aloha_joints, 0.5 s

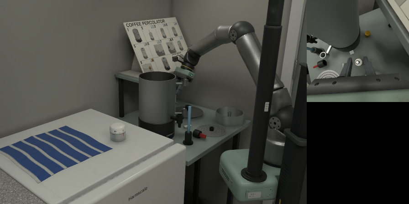R joints -27 34 -9 84 38 69 71, 537 309 172, -20 46 -86, 93 38 -1, 31. Torso joints 396. Base. Camera -1017 660 686, 93 -14 -34, -15 -99 1
[-0.464, 0.596, -0.150, 1.469, 0.661, 1.205, 1.241, 0.28, 0.396, 0.000, 0.000, 0.000]

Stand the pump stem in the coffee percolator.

[-0.466, 0.593, -0.151, 1.471, 0.657, 1.203, 1.242, 0.00, 0.397, 0.000, 0.000, 0.000]
